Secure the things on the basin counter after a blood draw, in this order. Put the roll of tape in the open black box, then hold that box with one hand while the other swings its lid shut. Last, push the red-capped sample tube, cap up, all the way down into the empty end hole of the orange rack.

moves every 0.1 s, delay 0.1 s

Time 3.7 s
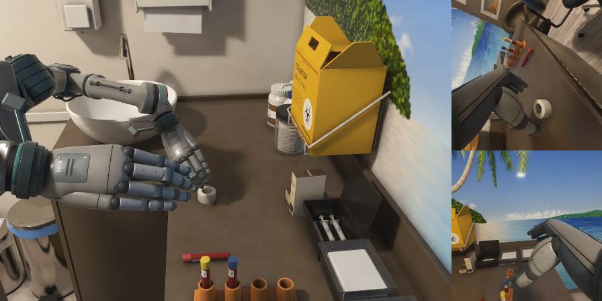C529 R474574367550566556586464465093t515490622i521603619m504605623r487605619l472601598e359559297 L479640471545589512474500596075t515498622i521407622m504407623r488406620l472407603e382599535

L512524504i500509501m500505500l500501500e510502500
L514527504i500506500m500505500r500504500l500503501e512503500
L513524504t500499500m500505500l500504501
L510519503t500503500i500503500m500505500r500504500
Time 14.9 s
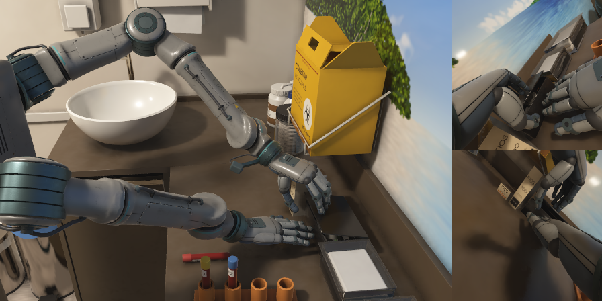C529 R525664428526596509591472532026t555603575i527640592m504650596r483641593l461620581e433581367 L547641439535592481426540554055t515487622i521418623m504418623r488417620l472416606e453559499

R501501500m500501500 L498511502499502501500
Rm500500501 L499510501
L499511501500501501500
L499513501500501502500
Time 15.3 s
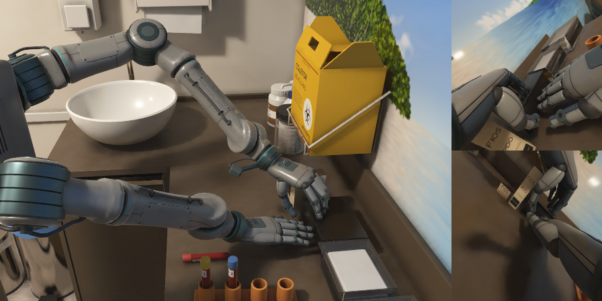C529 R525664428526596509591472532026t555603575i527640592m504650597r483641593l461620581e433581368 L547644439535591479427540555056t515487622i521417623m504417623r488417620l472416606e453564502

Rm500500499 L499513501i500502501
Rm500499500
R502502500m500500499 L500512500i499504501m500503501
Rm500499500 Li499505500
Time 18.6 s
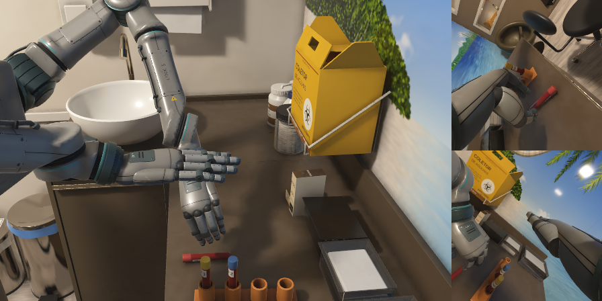C529 R483599392546588509586453518027t555603575i527640592m504651596r483641593l461620581e394534317 L488642419527596502491500600034t515477622i521429623m504428623r488427620l472426608e444540500

L500500499500500500500
hold
R500500500 L500500500
hold
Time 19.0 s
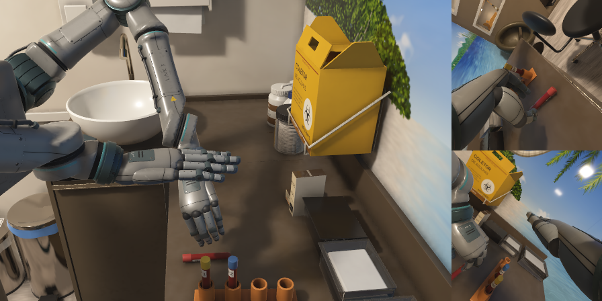C529 R484599392546588509586453518027t555603575i527640592m504651596r483641593l461620581e394534317 L488642419527596502491500600034t515477622i521429623m504428623r488427620l472426608e444539499

hold
R499499500
R498498500
hold
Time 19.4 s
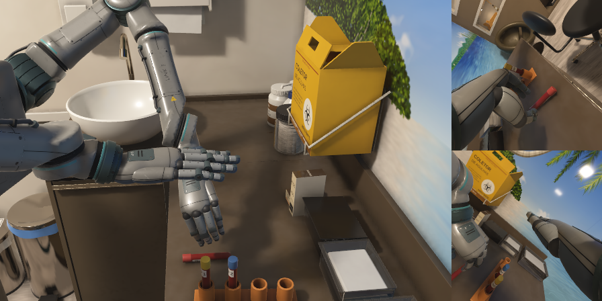C529 R483599392546588509586453518027t555603575i527640592m504651596r483641593l461620581e393534317 L488642419527596502491500600034t515477622i521429623m504428623r488427620l472426608e444539499

hold
hold
R509509499500500502500 L509498504498496500500t500509500i500490500m500490500r500491500l500491498
R517519499500500503500 L520496508495492500500t500510500r500490500
R525529501501500504500 L529495512493488500500l500492498
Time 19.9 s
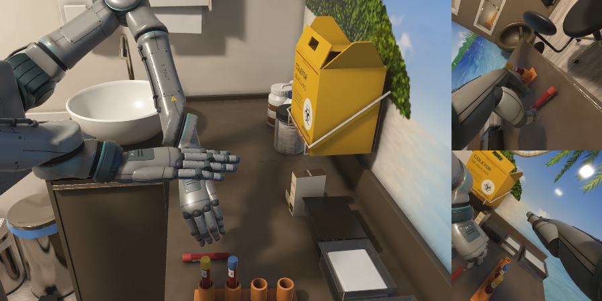C529 R484600392545589509587454518027t555603575i527640592m504651596r483641593l461620581e394534318 L489641419527596502489501599037t515479622i521427623m504426623r488426620l472424607e444539500

R530535503501500505500e530519510 L535495516491485500500i500497500
R530538505500500505500e533522514 L538493516490485500500
R529539509500500505500e533523517 L537493516490485500500
R528540514499499504500 L537493517490484500500
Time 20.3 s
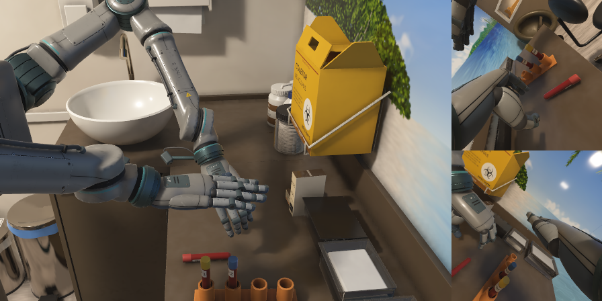C529 R496614393539592510590460518027t555603575i527640592m504651596r483641593l461620581e407541323 L504639425527596495469513594054t515487622i521418623m504418623r488418620l472416606e443544505

R526540517499498504500 L538493516490484500500
R523539521499498503500 L538493516490484500500
R521538525499497503500 L538493516491484500500
R518537529499496502500 L538493516491484500500
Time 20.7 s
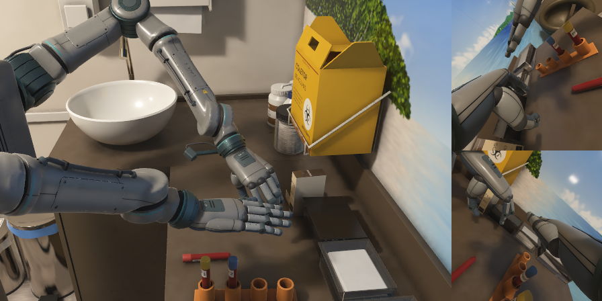C529 R508634402532594510592467521027t555603575i527640592m504651596r483641593l461620581e423554336 L522635433529595486445528579054t515487622i521418623m504418623r488417620l472416606e444548507

R515536531499496502500e520531528 L537493516490484500500
R512535534499496501500 L535495515491486500500
R511533535498496501500 L532498512493488500500
R509529533498496501500 L526505508496492499500
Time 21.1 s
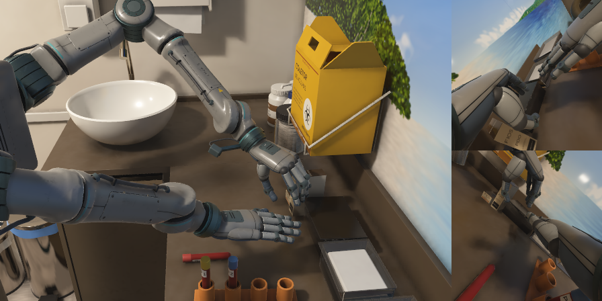C529 R514649416528596510592471527027t555603575i527640592m504651596r483641593l461620581e431567350 L538633439531593480429537560054t515487622i521418623m504418623r488417620l472416606e447552505

R508524529499497501500 L519509504498497499500
R506519521499497500500 L510507503499499500500
R504513515 L503502502
R501506508
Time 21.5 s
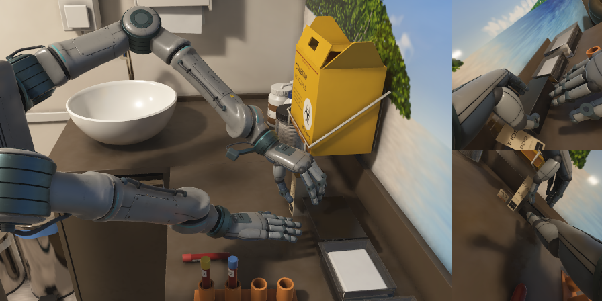C529 R518659426526596509591473532027t555603575i527640592m504651596r483641593l461620581e433574361 L545635442532592479426539555054t515487622i521418623m504418623r488417620l472416606e449557505

hold
hold
hold
R508504501 L501505500
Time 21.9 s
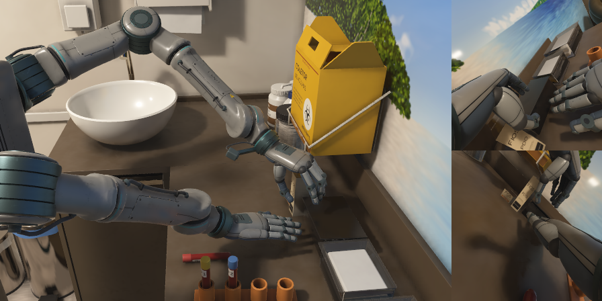C529 R518660428526596509591472532027t555603575i527640592m504651596r483641593l461620581e433575361 L544635441533592479426539555054t515487622i521418623m504418623r488417620l472416606e449557505

R515508501 L501509500
R516509501 L502512500
R514506501 L502512500
R511504501500500500500 L501510499
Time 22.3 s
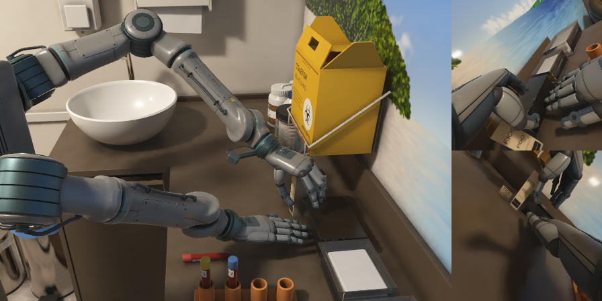C529 R522663428526596509591472532027t555603575i527640592m504651596r483641593l461620581e433578366 L545638441533592479426539555054t515487622i521418623m504418623r488417620l472416606e450559504

R509502501 L500508499e504499493
R506500500 L501507500e503499494
L501508500e502504498
R501500500 L500509500e502505499
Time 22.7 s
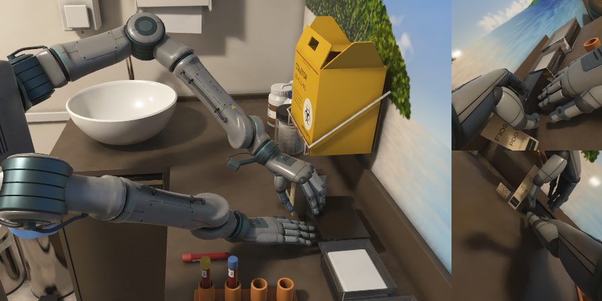C529 R526664428526596509591473532027t555603575i527640592m505651596r483641593l461620581e433581370 L545642441533592479426539556054t515487622i521418623m504418623r488417620l472416606e452561502

R500501501 L500508500e502504498
Rm500499500 L500511500e502504497
R502502500m500499500 L500513500e503506497
Rm500499501 L500516500e503508498
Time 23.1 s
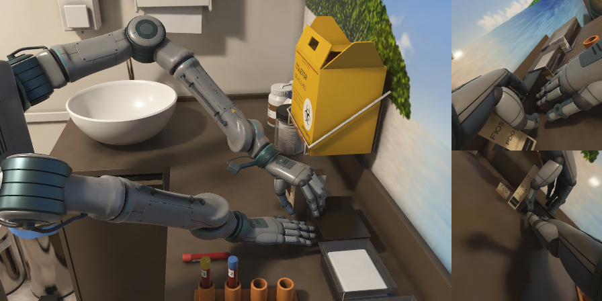C529 R526664429526596509591472532027t555603575i527640592m505651596r483641593l461620581e433581370 L545644441534592478427540555054t515487622i521418623m504418623r488417620l472416606e452562502

L500518500e503507497
L500516500e503506497
Li501501499e502504497
hold
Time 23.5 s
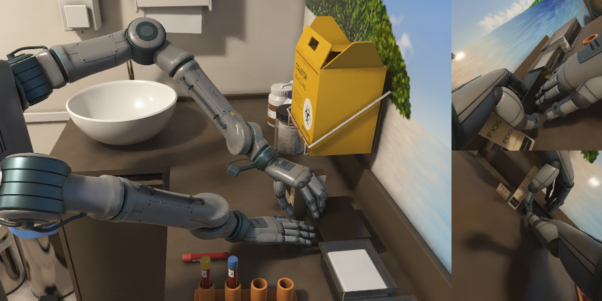C529 R526664429526596509591472532026t555603575i527640592m505650597r483641593l461620581e433581370 L545645441536591477427542554055t515487622i521417623m504417622r488417620l472416606e453564502

Lm500502501
R503502500 Li500502500
Lm500502502
R504502500 Lt500490500i500509501m500511501r500510500l500509502
R507502500 L500514500
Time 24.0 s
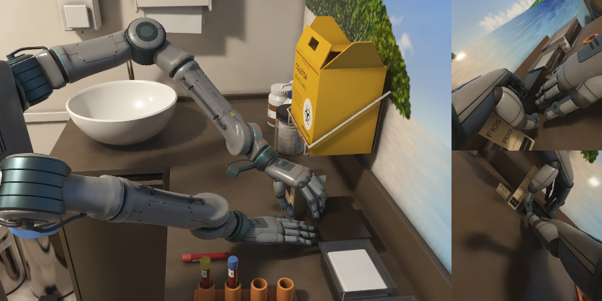C529 R526664429526596509591472532026t555603575i527640592m505650597r483641593l461620581e433581370 L545645441536590477428543554054t515487622i521417622m504417622r488418620l472416606e453563502

R508503500 L500513500r500505500l500505501
R506503500 L498512501i500504500m500505500r500503500l500503500
R498499498 L497507501t500504500i500507500m500506500
R483492496m498503496 L496498500t500509500i500498500
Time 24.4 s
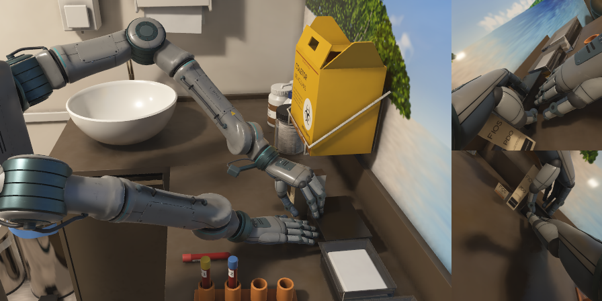C529 R527663429527596509590471532026t555603575i527640592m505648598r483641593l461620581e433582370 L546644441535591478427541555044t515478622i521420623m504418624r488427620l472425607e453563502

R473481490500501502500 L492486500503503502500t500508500i500497500m500507499
R471469484500502501500m499500500e497464462 L485473498505506500500m500507499
R474462478501504500500m500500501 L479468496506510498500t500498500i500498500m500501500r500498500l500498500
R479460473501504500500 L476477495508513498500t500492499i500503500m500501500
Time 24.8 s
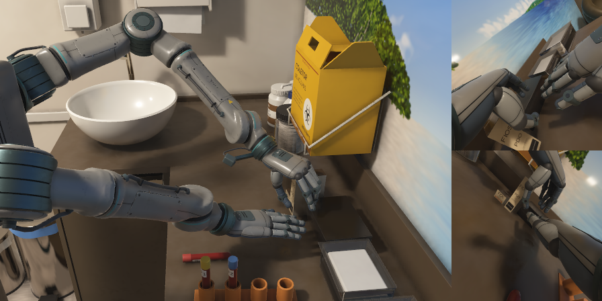C529 R516652422527596509591471529026t555603575i527640592m504650597r483641593l461620581e432567355 L540635440534592481432538563049t515485622i521417623m504426623r488427620l472425607e448558508

R482460471501504500500 L476483498508514498500t500496500i500508500m500502500r500500499l500501500
R482461472501504499500 L476485498508515497500t500497500i500509500r500501500l500501500
R478460474501504498500m500501499 L473487495508515497500i500504500m500501500
R476459475501503498500m500500499e476468471 L470489491509515498500t500492499i500499499m500503499
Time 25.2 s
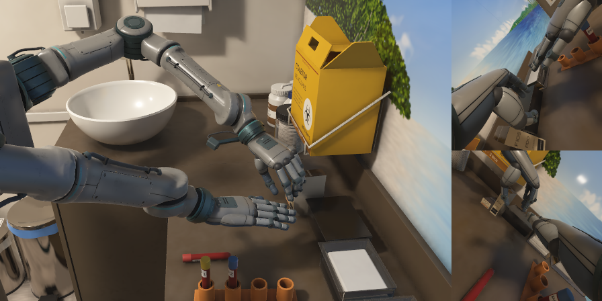C529 R509637412530595509592469523026t555603575i527640592m504650597r483641593l461620581e427555345 L531629440534593485447532579039t515480622i521425623m504427623r488427619l473425607e441564517

R474459476501502497500m500499500e473472471 L467494488509515499500t500497500i500503500m500501500
R473461478501502496500m500499500e470474472 L465501486509514500500t500497500i500506500m500501500
R471460480501502495500e467476473 L462508483509514501500t501494499i500509500m500502500
R470460482500501494500 L460513480509513501500t500501501i500501500m500499500
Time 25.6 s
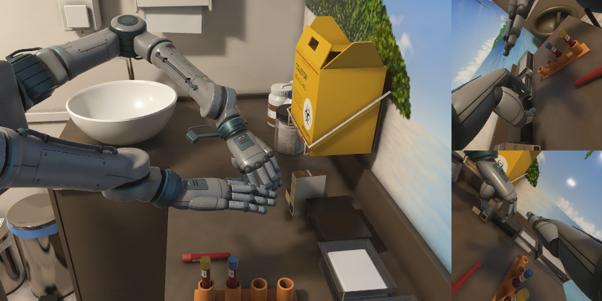C529 R496617401537592509590462519026t555603575i527640592m504649597r483641593l461620581e411540329 L514629433533594491469520593030t515475621i521430623m504429623r488427620l472425607e437564521

R471462483500500494500m500500501 L459517478509512502500
R474466484501500495500 L460520477509510503500
R479473487501501496500m500501500 L464520479508508503500
R485480490500501497500 L469518481506508502500i500499500e510496489
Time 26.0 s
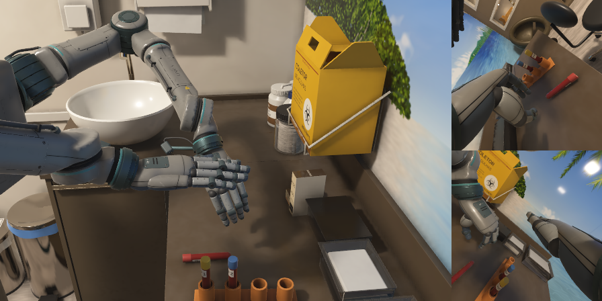C529 R486603394544589510587455518026t555603575i527640592m504649597r483641593l461620581e400534322 L499635425530595498482508598033t515476622i521429623m504428623r488427620l472425607e439561519

R491488495 L475515485505507502500
R497496499500500500500 L482511490504504502500
R500499500 L488507493502502501500
hold
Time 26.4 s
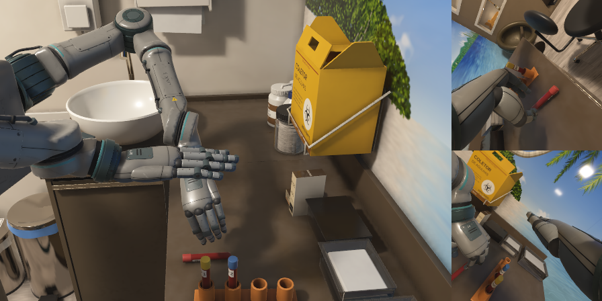C529 R483599392546588509586453518026t555603575i527640592m504650597r483641593l461620581e393532319 L489641419528596503490500600034t515477622i521428623m504428623r488427620l472425607e444559513

L499501500500501500500
hold
L500500500
L497505498
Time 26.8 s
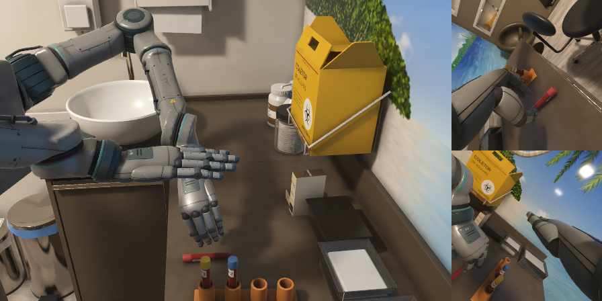C529 R483599393546588509586453518026t555603575i527640592m504650597r483641593l461620581e393532319 L488642419528596502491500600034t515477622i521428623m504428623r488427620l472425607e444559513

L491515494
L487522493
L488525494
L493523496
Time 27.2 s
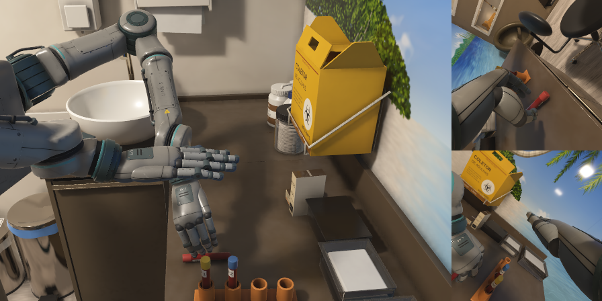C529 R483599392546588509586453518026t555603575i527640592m504650597r483641593l461620581e393532319 L484648417527596503491500600034t515477622i521428623m504428623r488427620l472425607e446560511

L497520498
L499515500
hold
hold
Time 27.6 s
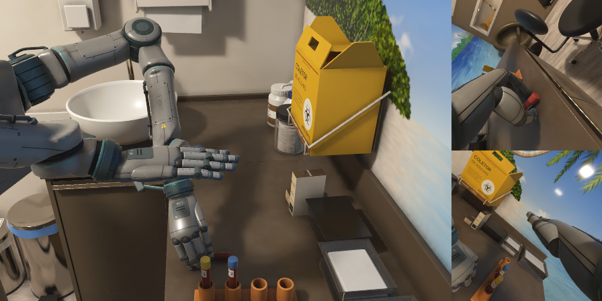C529 R483599393546588509586453518026t555603575i527640592m504650597r483641593l461620581e393532319 L483655416528596502491501600033t515477622i521429623m504428623r488427620l472425607e448564509

L501504501
hold
Lt500494500i500505500m500505500r500506500l500509500
L501502501
L501501501i500507500m500505500r500506500l500508500
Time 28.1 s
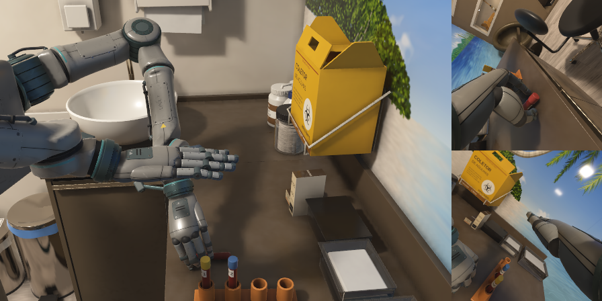C529 R483599392546588509586453518026t555603575i527640592m504650597r483641593l461620581e393532319 L483655416528596502491501600030t515475622i521429623m504430623r488430620l472430608e448564509

Lt500495499i500509499m500505500r500506500l500506500
Lt500495500i500509499m500505500r500506500
R500500500 Li500508499m500505500r500506500l500503500
Lt500496500m500505500r500506500l500503500
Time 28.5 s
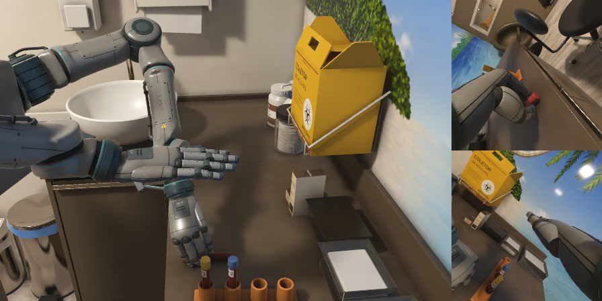C529 R483599392546588509586453518026t555603575i527640592m504650597r483641593l461620581e393532319 L483655416528596502491500600015t515468622i521438623m504437623r488439620l472438607e448564509

Lt500501500i500499500m500505500r500506500
Lt500501500m500505500r500506500l500503500
Lt501492497i500504499m500501499r500502500l500503500
Lt502483494i500510497m501501498
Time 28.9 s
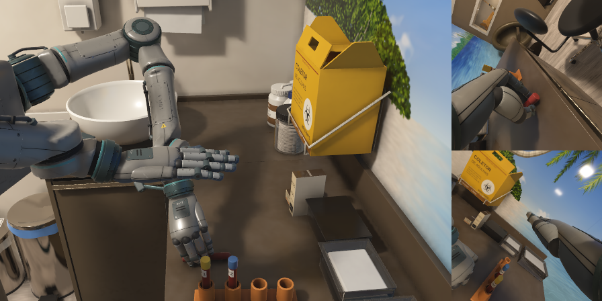C529 R483599392546588509586453518026t555603575i527640592m504650597r483641593l461620581e393532319 L483655416528596502491500600014t515469622i521438623m504441623r487445620l472441607e448564509

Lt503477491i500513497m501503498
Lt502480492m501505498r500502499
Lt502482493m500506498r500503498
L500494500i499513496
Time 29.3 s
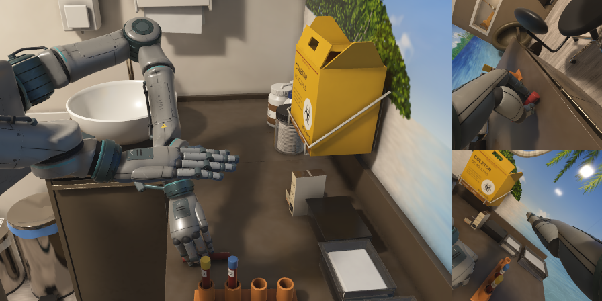C529 R483599392546588509586453518026t555603575i527640592m504650597r483641593l461620581e393532319 L483655416528596502491500600011t515465621i521439622m504439623r487444620l472442607e448564509

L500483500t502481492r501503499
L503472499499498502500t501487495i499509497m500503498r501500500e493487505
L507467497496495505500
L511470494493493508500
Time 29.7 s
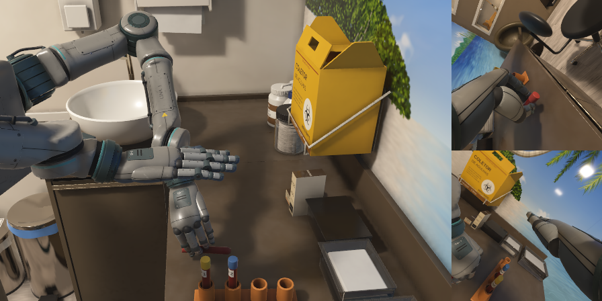C529 R483599392546588509586453518026t555603575i527640592m504650597r483641593l461620581e393532319 L484645415524597501487502599011t515465621i521439622m504439622r488446619l473442607e446559511

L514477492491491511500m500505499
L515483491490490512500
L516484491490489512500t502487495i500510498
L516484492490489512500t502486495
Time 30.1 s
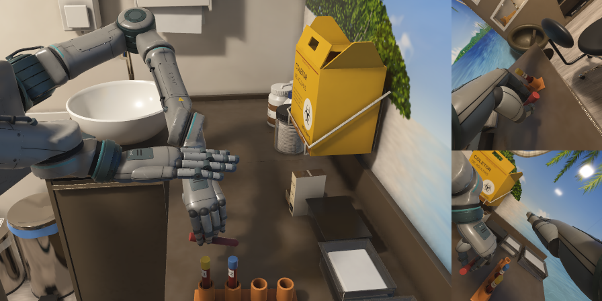C529 R483599392546588509586453518026t555603575i527640592m504650597r483641593l461620581e393532319 L489637412510599491474512596011t515465621i521439622m504439623r488446619l473442607e445558511

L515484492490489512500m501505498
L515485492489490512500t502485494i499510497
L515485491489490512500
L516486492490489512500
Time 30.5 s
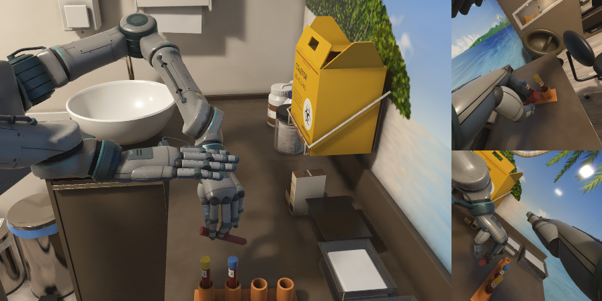C529 R483599392546588509586453518026t555603575i527640592m504650597r483641593l461620581e393532319 L495630408495597476457520588011t515465622i521440622m505439623r488446619l473442607e446561511

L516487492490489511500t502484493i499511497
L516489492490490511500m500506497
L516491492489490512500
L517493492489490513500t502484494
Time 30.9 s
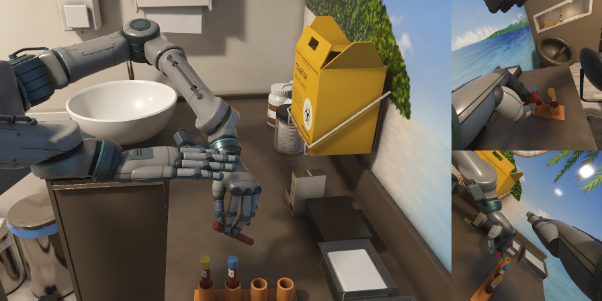C529 R483599392546588509586453518026t555603575i527640592m504650597r483641593l461620581e393532319 L502624404483590460440523577010t515465621i520440622m505440623r488446619l473442607e448564509

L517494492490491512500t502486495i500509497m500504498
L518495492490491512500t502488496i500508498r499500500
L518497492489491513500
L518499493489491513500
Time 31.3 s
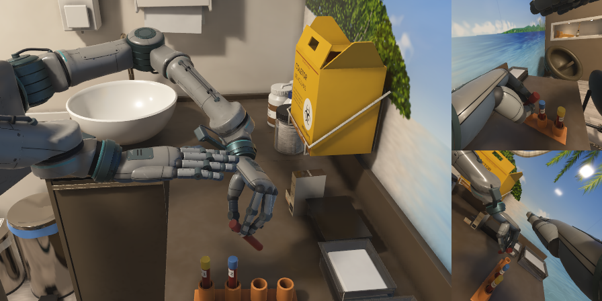C529 R483599392546588509586453518026t555603575i527640592m504650597r483641593l461620581e393532319 L510621399472576441425521562011t515465621i521440622m504440622r488446619l473442607e451571506

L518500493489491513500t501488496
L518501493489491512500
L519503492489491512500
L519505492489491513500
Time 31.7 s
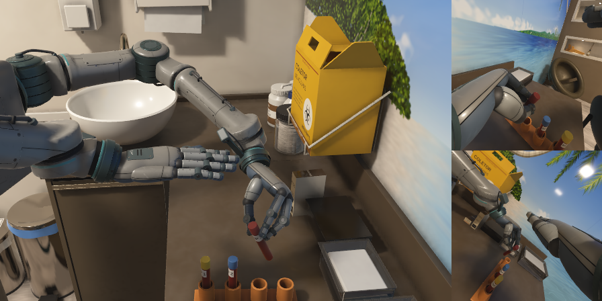C529 R483599392546588509586453518026t555603575i527640592m504650597r483641593l461620581e393532319 L517621396468562428415515551011t515466622i521441622m504440622r487446619l473442607e453576503

L520506493489492513500
L519507494490492512500t502485495i500509498
L517507494490493511500
L513505495492494509500t502484494r500501500
